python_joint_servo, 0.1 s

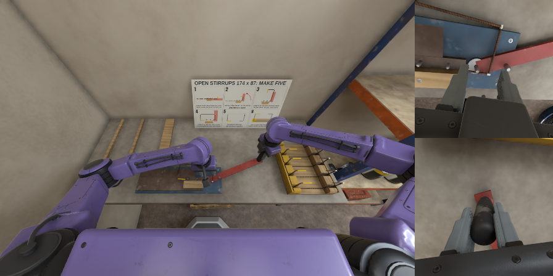R joints 98 63 63 115 -74 -86 -28, 447 -275 80, 3 -6 -100, -96 -27 -1, 30. L joints 52 28 105 118 -84 -112 119, 355 -3 76, 0 -16 -99, -1 -99 16, 44. Torso joints 830. Base. Head 0 55. Camera 123 0 685, 57 0 -82, 0 -100 0
right.servo_j([1.708, 1.099, 1.098, 2.010, -1.295, -1.496, -0.480])
right.gripper.move(0.030)
left.servo_j([0.905, 0.485, 1.829, 2.056, -1.469, -1.952, 2.073])
left.gripper.move(0.044)
torso.move(0.830)
base.move(0.000, 0.000, 0.000)
head.move(-0.001, 0.959)

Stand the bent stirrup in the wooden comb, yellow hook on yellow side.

right.servo_j([1.738, 1.357, 1.048, 2.259, -1.344, -1.531, -0.284])
right.gripper.move(0.026)
left.servo_j([0.967, 0.387, 1.757, 1.970, -1.421, -2.038, 2.166])
torso.move(0.827)
head.move(-0.001, 0.958)
